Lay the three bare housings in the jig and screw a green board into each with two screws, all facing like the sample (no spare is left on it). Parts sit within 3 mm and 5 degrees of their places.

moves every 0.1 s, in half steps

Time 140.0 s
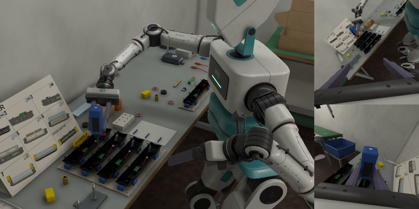C532 R448713548493543410400500508042e499664665 L527685470447566553584534542128e616691447

hold
hold
hold
hold
R500502502
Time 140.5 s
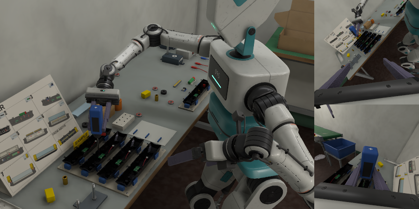C532 R448713548493543410400500508042e499664665 L527684470447566553584534542128e616691447

R500506502502500500500
R500506502
R502504500
R502504500
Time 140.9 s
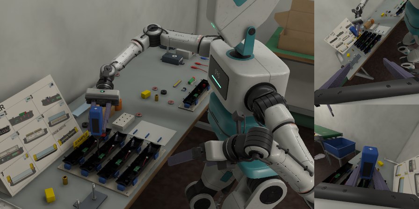C532 R448715549493544410400500508042e499664665 L527684470447566553584534542128e616691447

hold
R500504500
hold
hold
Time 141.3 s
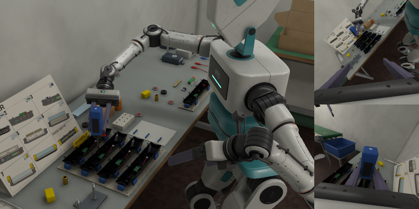C532 R448715549492543410400500508042e499664665 L527684470447566553584534542128e616691447

R500496500
R500490500
R500488500
hold
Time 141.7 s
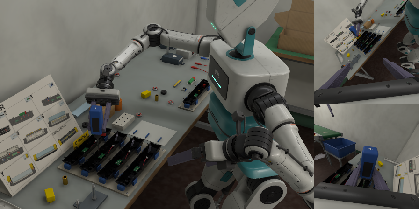C532 R448714549493544410400500508042e499663665 L527685470447566553584534542128e616691447

hold
hold
hold
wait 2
R500502500498500498500
